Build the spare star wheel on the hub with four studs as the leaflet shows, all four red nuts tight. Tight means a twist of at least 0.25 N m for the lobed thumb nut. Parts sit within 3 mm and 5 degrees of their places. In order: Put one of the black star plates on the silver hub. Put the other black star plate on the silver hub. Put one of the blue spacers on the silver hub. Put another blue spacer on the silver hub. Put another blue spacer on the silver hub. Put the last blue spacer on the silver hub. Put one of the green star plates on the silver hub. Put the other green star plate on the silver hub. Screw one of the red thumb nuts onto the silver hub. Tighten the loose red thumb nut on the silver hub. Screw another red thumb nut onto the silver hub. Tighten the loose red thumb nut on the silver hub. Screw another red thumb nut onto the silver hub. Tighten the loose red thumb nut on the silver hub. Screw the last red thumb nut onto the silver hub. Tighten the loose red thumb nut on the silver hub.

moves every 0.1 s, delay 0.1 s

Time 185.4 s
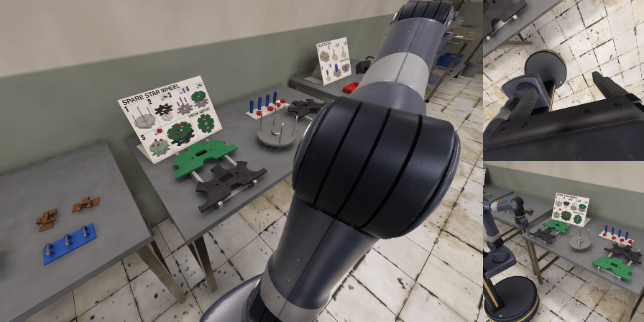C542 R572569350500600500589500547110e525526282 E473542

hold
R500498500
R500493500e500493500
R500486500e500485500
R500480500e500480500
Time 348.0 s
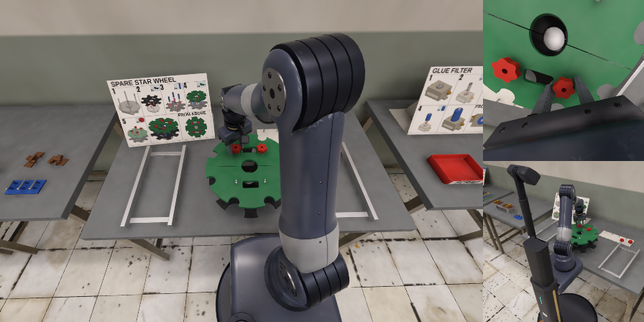C554 R493642367500600500426500433043e520533305 E497554

R501499499500450500500
R501499500500447500500
R501499500500447500500
R501500499500447500500
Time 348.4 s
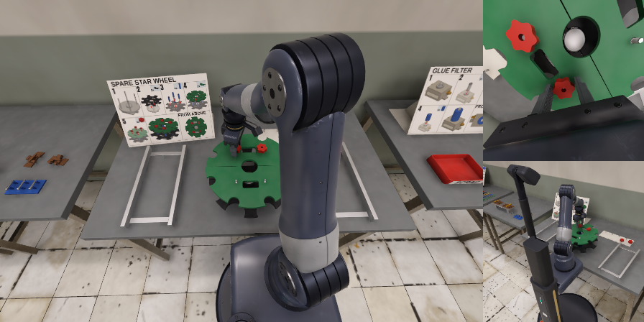C554 R493642367500600500483500401043e520533305 E497554

R500500499500447500500
R500499500500448500500
R501499500500447500500
R501500499500447500500
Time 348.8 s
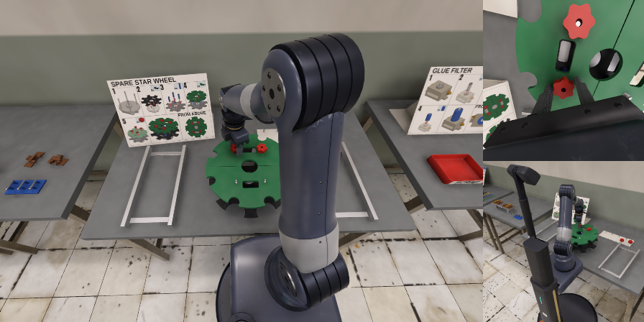C554 R493642367500600500567500426043e520533305 E497554

R501500499499447500500
R501499499499447500500
R501499500500448501500
R501500499500448501500
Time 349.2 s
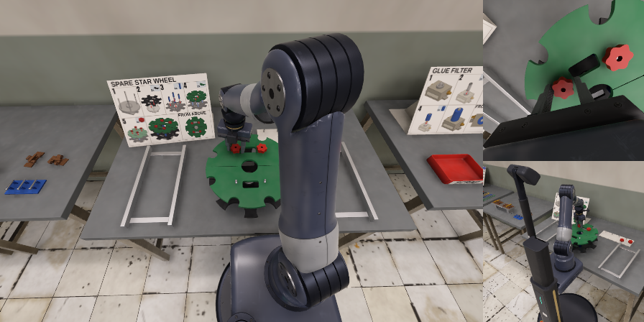C554 R493642367501600500599499488043e520533305 E497554

R501500499500448500500
R501499499500447500500
R500499500500447500500
R501500500500447500500
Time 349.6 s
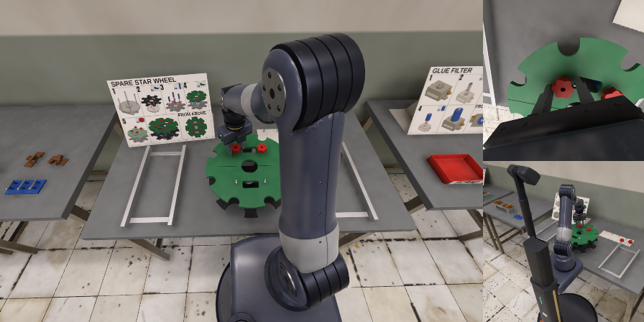C554 R493642367500600500571500570043e520533305 E497554

R501500499500447500500
R501499499500448500500
R500499499500448500500
R501499500500447500500
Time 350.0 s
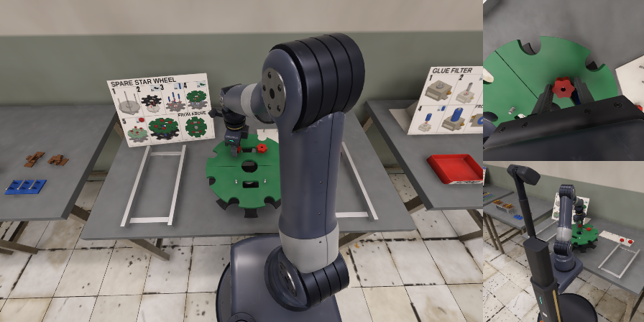C554 R493642367500600500499500600043e520533305 E497554

R501500500500447500500
R501500499500447500500
R501499499500448500500
R501499500500451500500
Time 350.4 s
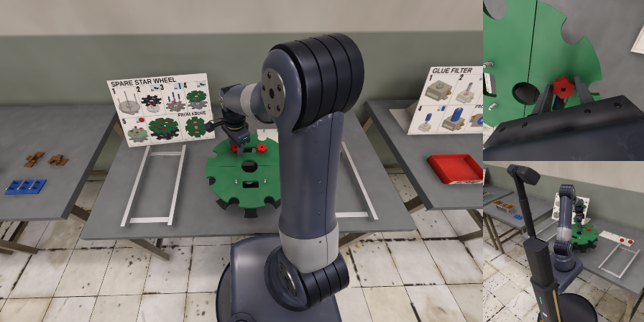C554 R493642367501600500427500569043e520533305 E497554

R501499500500469500500
R500500499500490500500
hold
R501500499500500501460
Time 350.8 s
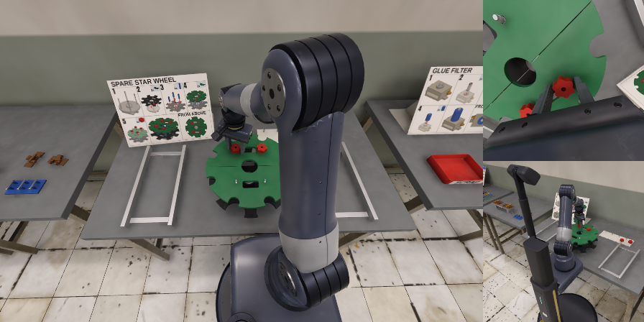C554 R493642367501600500407501537043e520533305 E497554

R501499500500500501460
R501499500500500500461
hold
R501499499500504500500
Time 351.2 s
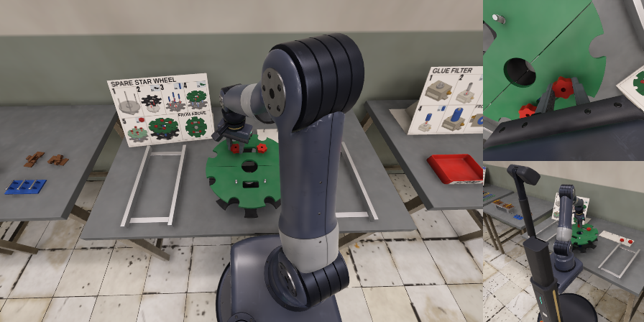C554 R493642367500600500407500537034e520533305 E497554

R501499499500523500500
R501499499500542500500
R501499499500551500500
R501499499500552500500
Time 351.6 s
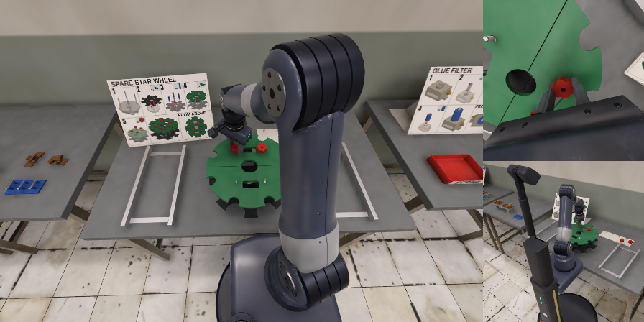C554 R493642367500600500431500572034e520533305 E497554

R501499499500553499500
R501499499500552499500
R501499499500553500500
R501499500500554500500
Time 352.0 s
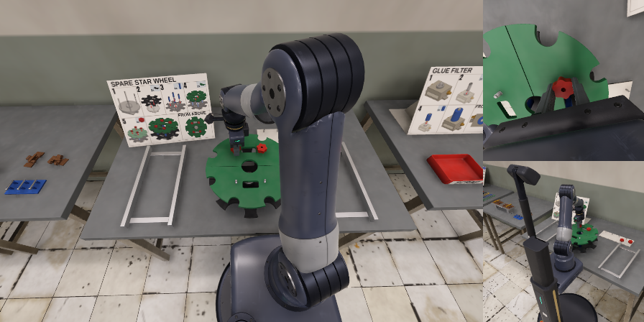C554 R493642367500600500504500600034e520533305 E497554

R501499500500553499500
R501499500500552499500
R501499500500553500500
R501499500500553500500
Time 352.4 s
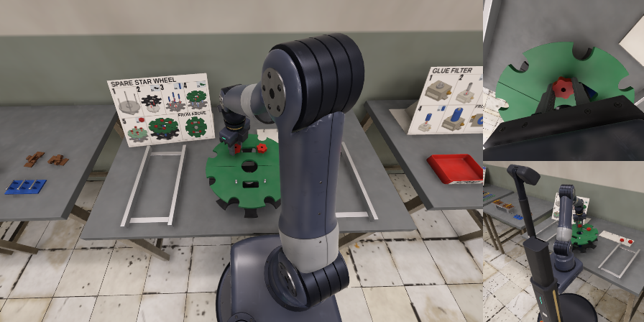C554 R493642367500600500575500566034e520533305 E497554

R501499500500552499500
R501499500500553500500
R501499500500553500500
R502499500500552500500
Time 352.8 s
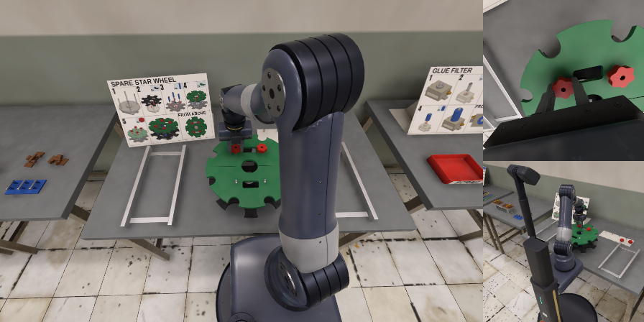C554 R493642367500600500600500491034e520533305 E497554

R502499500500552500500
R502499500500553500500
R502499500500553500500
R502499500500553500500
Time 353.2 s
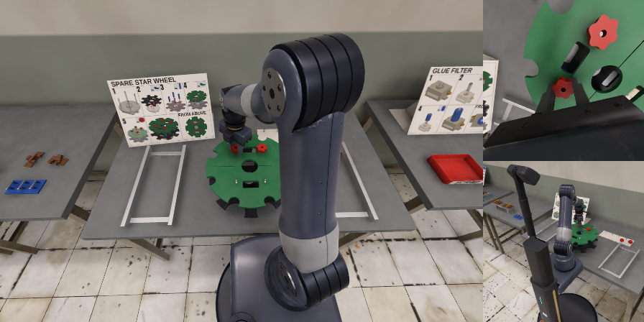C554 R493642367500600500571500429034e520533305 E497554

R502499500500553500500
R502499500500553500500
R502499499500553500500
R502499499500553500500
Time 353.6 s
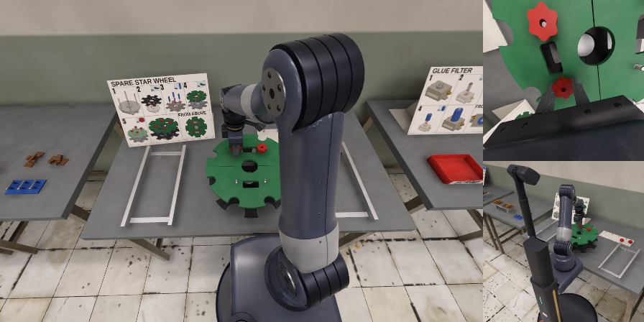C554 R493642367500600500497500400034e520533305 E497554

R502499499500552500500
R502499499500549500500
R502499499500530500500
R502499499500511500500
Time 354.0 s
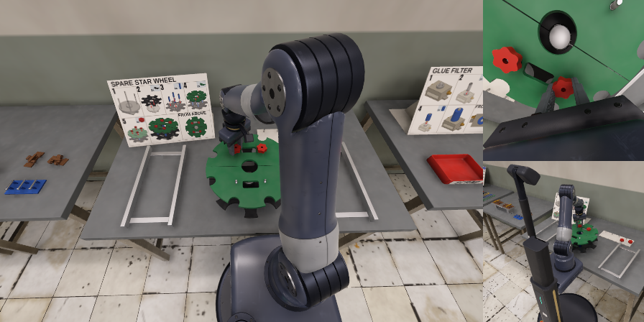C554 R493642367500600500424500435034e520533305 E497554

hold
hold
R502499499500500500510
hold
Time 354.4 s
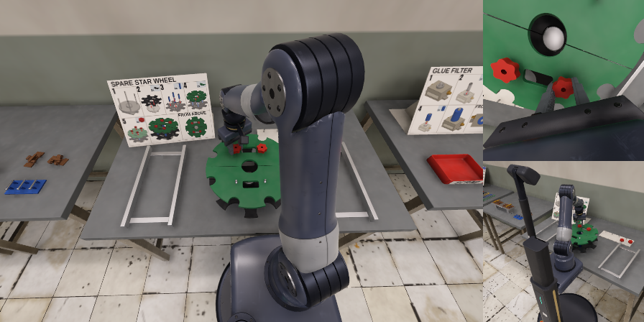C554 R493642367500600500421500438034e520533305 E497554

hold
hold
R500500500500496500500
R500500500500477500500
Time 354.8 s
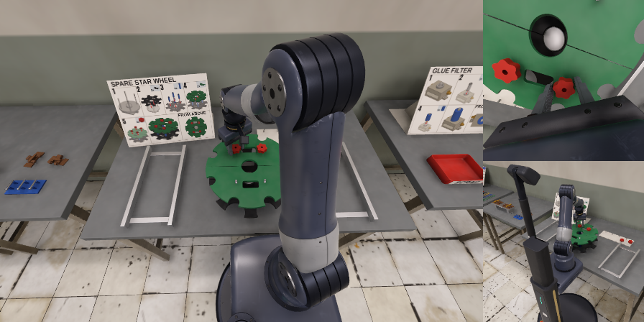C554 R493642367500600500422500438044e520533305 E497554

R501499499500457500500
R501499499500449500500
R501499499500447500500
R501500499500447500500
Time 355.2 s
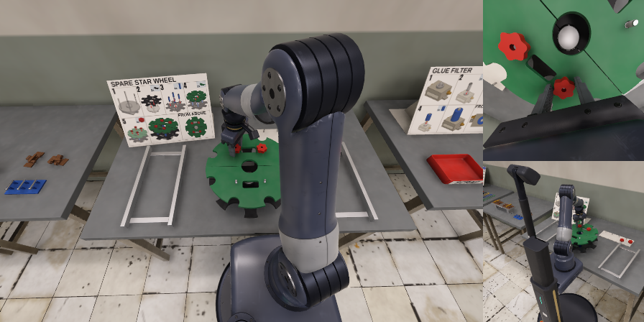C554 R493642367500600500473500404044e520533305 E497554

R501500499500446500500
R501499500500448500500
R501499500499448500500
R501499499499447500500
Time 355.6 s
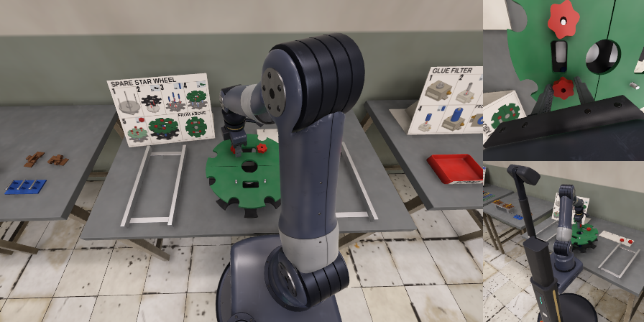C554 R493642367500600500542500409044e520533305 E497554

R500500499500448500500
R500500499500448500500
R501499500500447500500
R501499500500447500500
